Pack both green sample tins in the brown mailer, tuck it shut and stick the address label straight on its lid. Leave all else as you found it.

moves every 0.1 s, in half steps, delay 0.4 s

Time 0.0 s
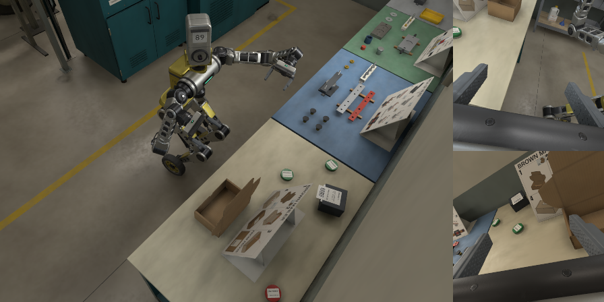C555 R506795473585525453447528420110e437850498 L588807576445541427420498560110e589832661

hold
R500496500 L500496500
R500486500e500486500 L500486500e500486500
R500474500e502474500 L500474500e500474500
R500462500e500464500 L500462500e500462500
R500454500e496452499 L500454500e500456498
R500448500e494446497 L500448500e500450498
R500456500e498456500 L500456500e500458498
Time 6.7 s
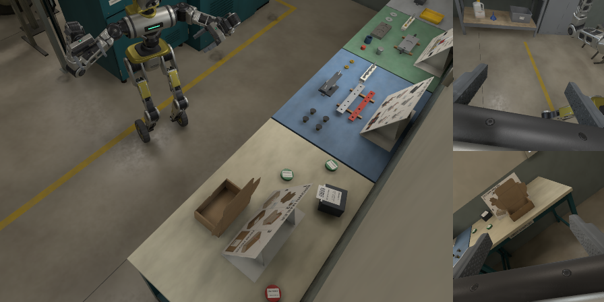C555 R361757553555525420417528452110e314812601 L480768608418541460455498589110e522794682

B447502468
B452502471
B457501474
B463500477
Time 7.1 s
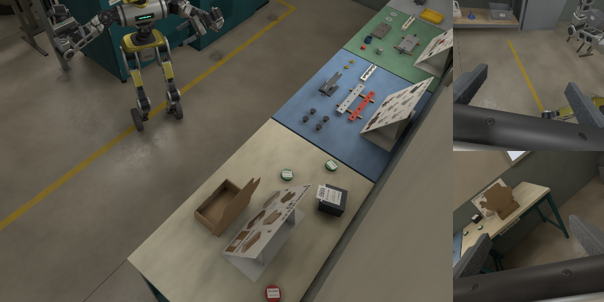C555 R330757583545524414412528462110e289812638 L456768624414541470466498594110e505794693

B469500481
R502500497 B475501485
R504500498 L504502500 B481501489
B488500492
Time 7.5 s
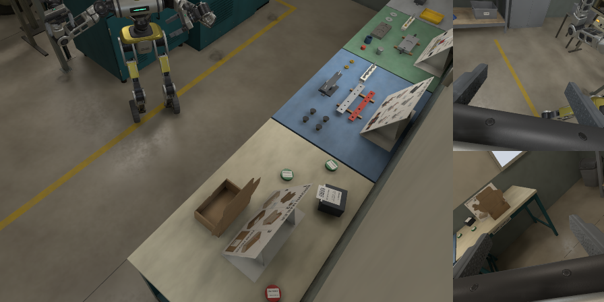C555 R311757608537524410409528470110e274812667 L439768637412541477474498597110e494794702

L501500498 B494499496
B500500499
B505500500
B509500500
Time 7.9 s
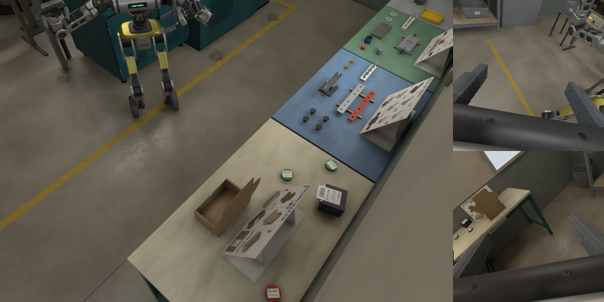C555 R302757621533524409408528474110e267812684 L432768645411541481478498598110e489794708

B513500500
B518500500
B522500500
B526500500
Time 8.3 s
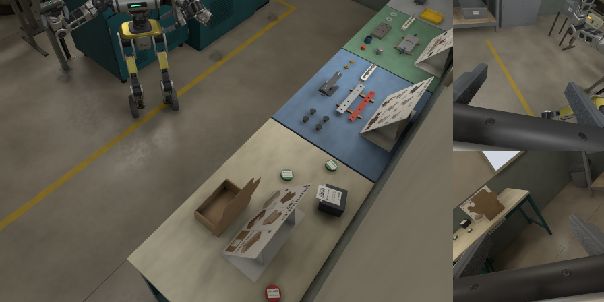C555 R302757621533524409407528474110e266812685 L432768644411541482479498598110e488794708

R501500498 B530500500
B534500500
B538500500
B542500500
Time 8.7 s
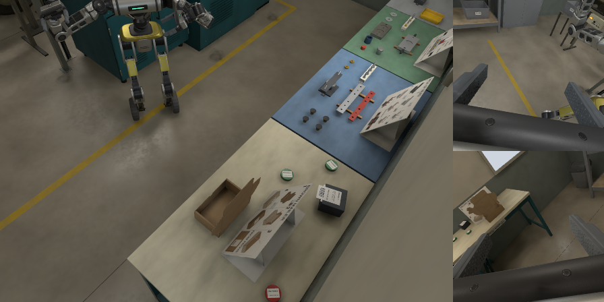C555 R304757612533525409407528474110e268812677 L434768635411541482479498598110e490794700

B545500500
B548500500
B551500500
B555500500
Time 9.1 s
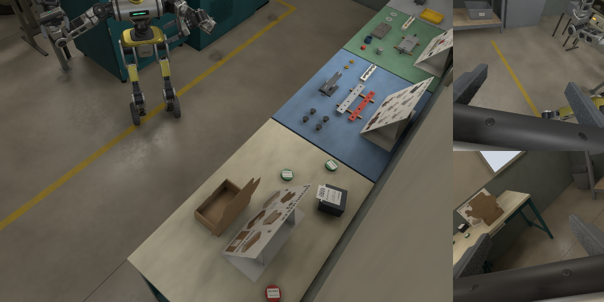C555 R309757597533524409407528474110e273812663 L439768620411541482479498598110e494794686

B558500500
B560500500
B562500501
B564500501
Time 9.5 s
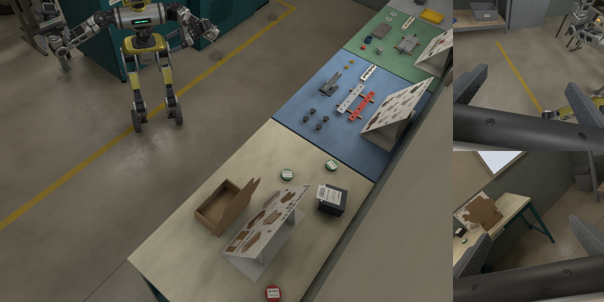C555 R315757576533524409407528474110e278812643 L445768599411541482479498598110e500794666

B567500500
B569500500
B570500500
B571500500
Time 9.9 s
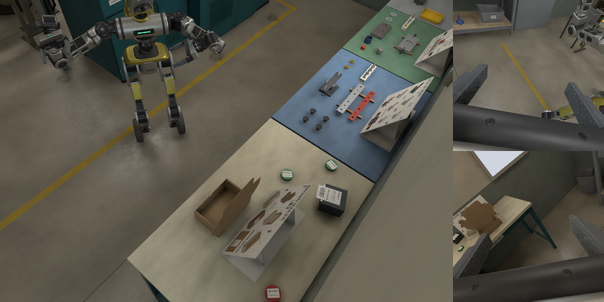C555 R323757550533524409407528474110e286812617 L452768573411541482479498598110e508794640

B572500500
B573500500
B574500500
B574500500
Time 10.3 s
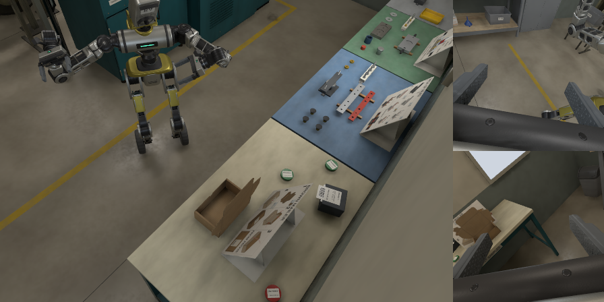C555 R331757520533525409407528474110e294812588 L461768543411541482479498598110e516794611

B574500500
B573500500
B573500500
B572500500
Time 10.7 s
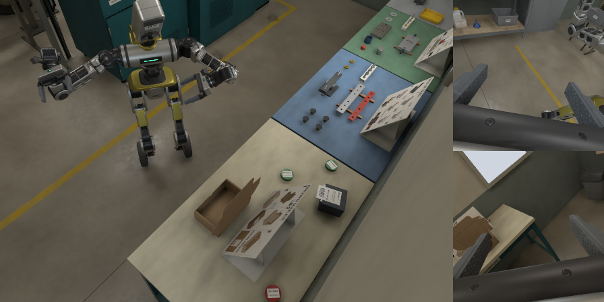C555 R340757488533525409407528474110e304812556 L470768512411541482479498598110e525794579

B571500500
B570500500
B569500500
B567500500
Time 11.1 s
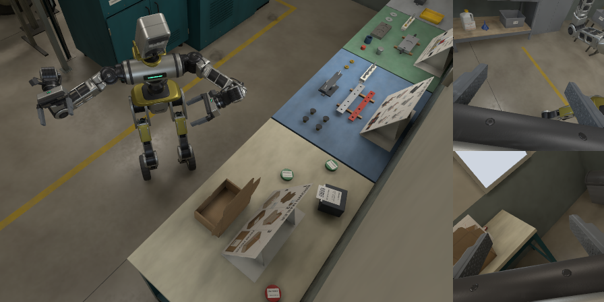C555 R350757457533525409407528474110e313812525 L479768480411541482479498598110e535794548

B565500500
B563500500
B560500500
B558500500
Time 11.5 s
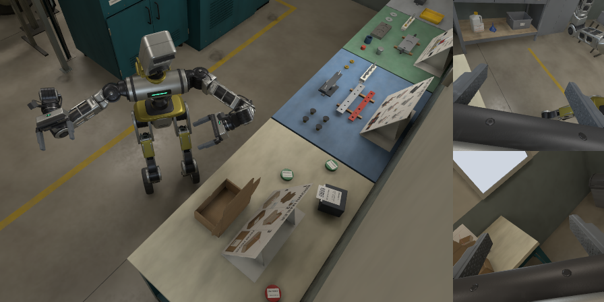C555 R358757427533525409407528474110e321812495 L488768450411541482479498598110e543794518

B555500500
B552500500
B549500500
B546500500
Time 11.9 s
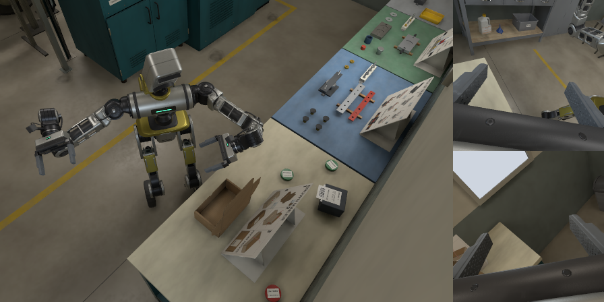C555 R366757400533525409407528474110e329812467 L496768424411541482479498598110e551794491

B542500500
B538500500
B534500500
B530500500
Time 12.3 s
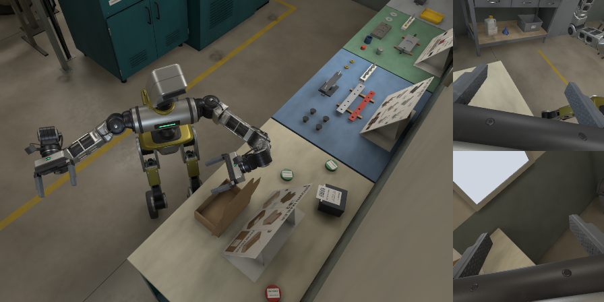C555 R372757378533525409407528474110e336812445 L502768402411541482479498598110e558794468

B527500500
B523500500
B518500500
B514500501
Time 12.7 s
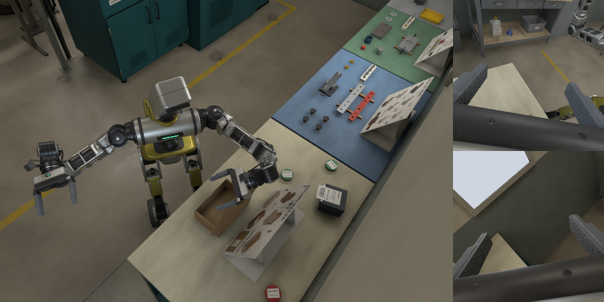C555 R377757363533525409407528474110e341812428 L507768386411541482479498598110e563794451

B510500501
B506500500
B502500502
B500500513
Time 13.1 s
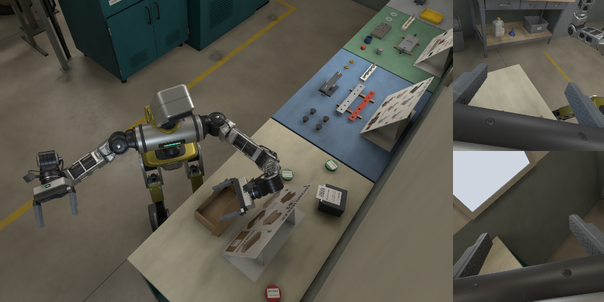C555 R380757353533525409407528474110e344812418 L509768377411541482479498598110e565794441

B499500529
R503500499 B500500545
R504500500 L503500502 B500500557
R503500499 B500500564
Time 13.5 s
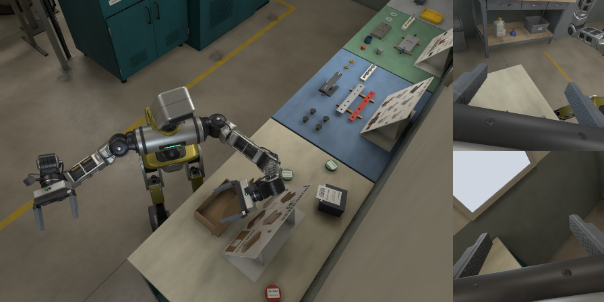C555 R381757351533525409408528474110e345812415 L511768375411541481478498598110e566794439

L502500501 B500500566
R500500500 B501500563
B501500555
B500500543
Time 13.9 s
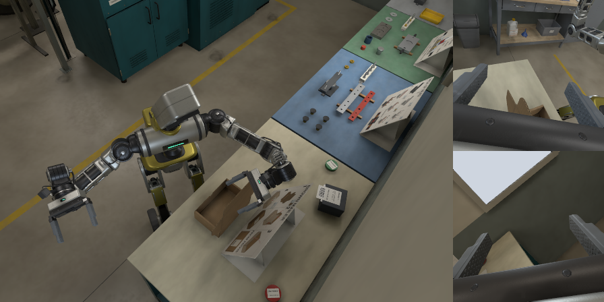C555 R402757342547525415413528460110e354812402 L526768386415541468464498593110e571794454

B500500527
R496500501 L497500500 B500500511
L497500497
L497500497
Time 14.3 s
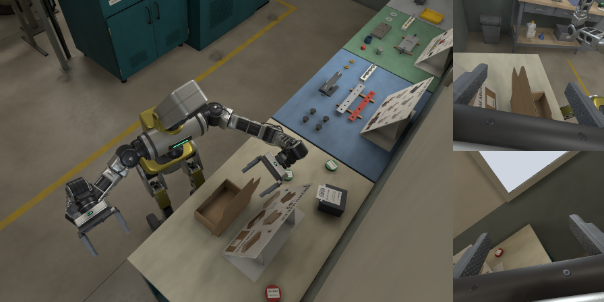C555 R429757335561525425421528445110e372812384 L543768400422541453447498585110e575794477

hold
hold
L519512510503490500482
L538526523506478500500
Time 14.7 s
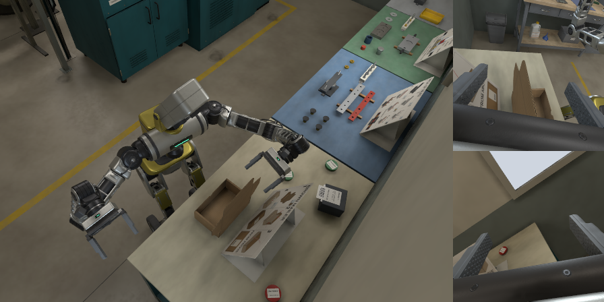C555 R433757334564525427423528442110e377812381 L546768403424541450445498583110e575794483

L552534530507470502500
L557536533507466502500
L560538533508466501500
L561540535508466501500
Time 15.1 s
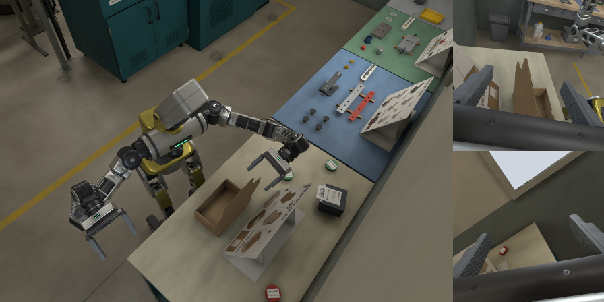C555 R433757334564525427423528442110e377812381 L548770405426542447440496580092e576794485

L561540535508466501500
L561540535510466502500
L561540535510466502500
L561540537508466501500
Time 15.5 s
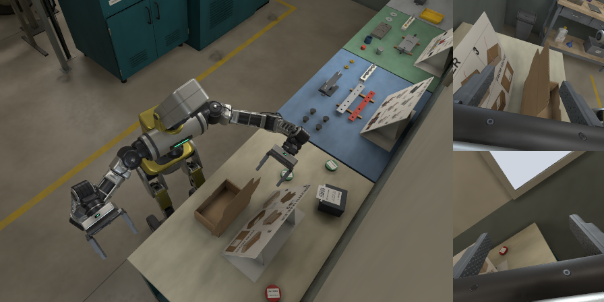C555 R433757334564525427423528442110e377812381 L561778412442545432422492562092e579799501

L562540539508466501500
L561540537508466501500
L562540536508464501500
L562540536510464502500
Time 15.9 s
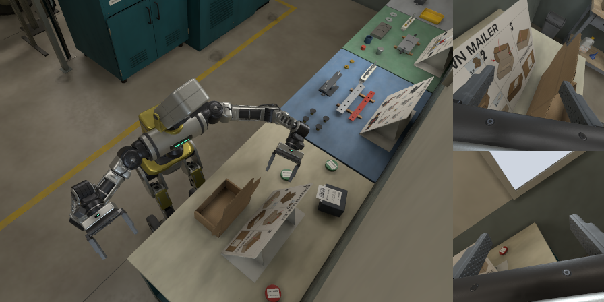C555 R434757334564525427423528442110e377812381 L575787419461549422408487538092e578801517

L562540539510466502500
L562540539508466501500
L561540540508466501500
L561540540508466501500
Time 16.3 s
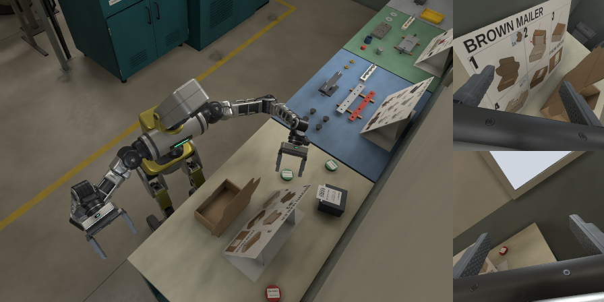C555 R434757334564525427423528442110e377812381 L589796428482554418402485511092e575799532

L562540542508464501500
L562540542510464502500
L562540542510466502500
L562540542508466501500
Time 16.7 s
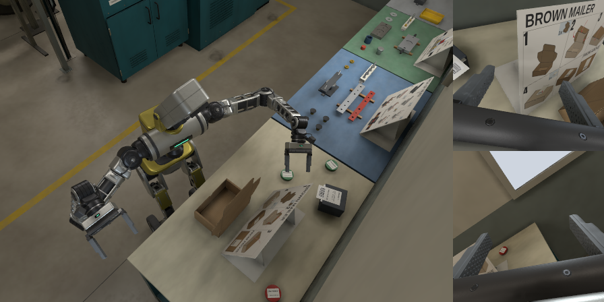C555 R434757334564525427423528442110e377812381 L603805436503559419403484484092e571795541

L560540543508464501500
L560540543508464501500
L560540543508466501500
L560540543508466501500
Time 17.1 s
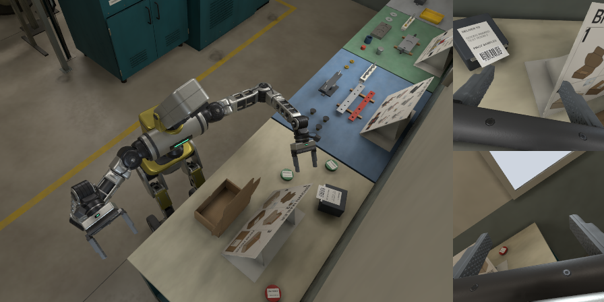C555 R434757334564525427423528442110e377812381 L617814446523565427411484458092e569793546

L559540544510464502500
L559540544510464502500
L559540544508466501500
L557540546508466501500
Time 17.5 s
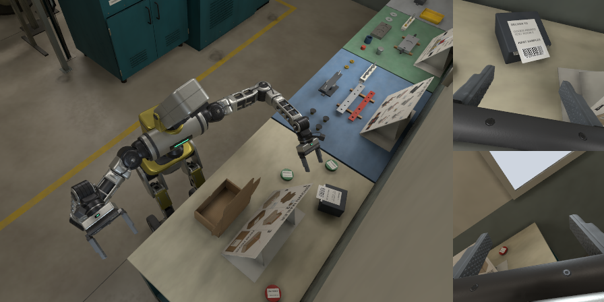C555 R434757334564525427423528442110e377812381 L630823455541569440425487435092e568792548

L557538546511464501500
L556538544511464501500
L556538544508466501500
L552536542507468499500
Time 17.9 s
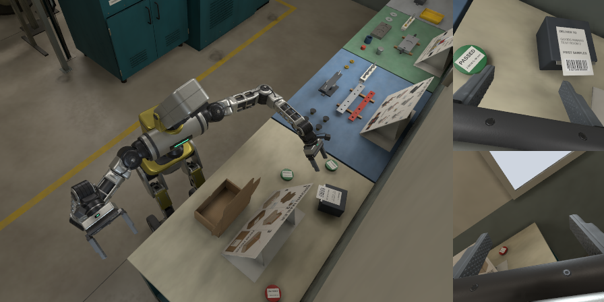C555 R434757334564525427423528442110e377812381 L644832465553573458446491416092e569795545

L540530534506474500500e512514471
L529520525506480500500e509508477
L516508513
hold
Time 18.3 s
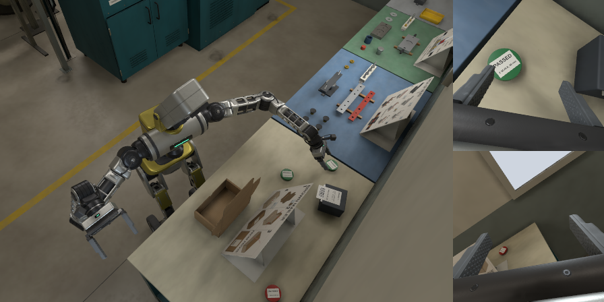C555 R434757334564525427423528442110e377812381 L656840475561576478470497405092e572800539

L500500500500500500500
hold
L503504500
L508520501
